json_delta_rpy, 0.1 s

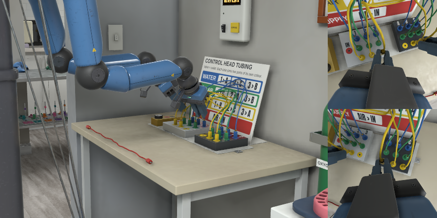R 561 -146 123, 56 27 -79, 42 -91 -1, 12. L 561 -9 124, 55 -26 -79, -42 -91 0, 12. Base. Camera -380 -1514 466, 49 85 -20, 87 -50 1

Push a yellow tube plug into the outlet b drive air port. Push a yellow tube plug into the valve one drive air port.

{"right": {"position": {"x": 1.6, "y": 1.0, "z": -14.7}, "rotation": {"roll": 0.5, "pitch": -0.8, "yaw": 0.0}, "grip": 0.00}, "left": {"position": {"x": 1.5, "y": -1.7, "z": -14.8}, "rotation": {"roll": -0.3, "pitch": -0.9, "yaw": 0.1}, "grip": 0.00}}
